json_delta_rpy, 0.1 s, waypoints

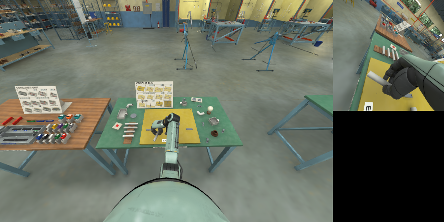R 653 79 81, 2 4 -100, 37 93 4, 13, tips 19 39 149, 31 71 150, 8 72 150, -13 52 68. Base. Head 0 45. Camera 111 0 891, 71 0 -71, 0 -100 0

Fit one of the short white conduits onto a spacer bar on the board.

{"arm": {"position": {"x": 9.9, "y": -90.0, "z": -6.0}, "rotation": {"roll": -2.0, "pitch": 1.3, "yaw": 19.7}, "grip": 0.01, "thumb": {"thumb_x": 1.2, "thumb_y": 11.7, "thumb_z": -3.1}, "index": {"index_x": -1.5, "index_y": -8.3, "index_z": -2.0}, "middle": {"middle_x": -0.1, "middle_y": -6.6, "middle_z": -1.9}, "ring": {"ring_x": 0.0, "ring_y": 0.0, "ring_z": -0.1}}, "base": {"forward": -0.2, "left": 0.0, "turn_left": 0.0}, "head": {"pan": 0.1, "tilt": 0.2}}
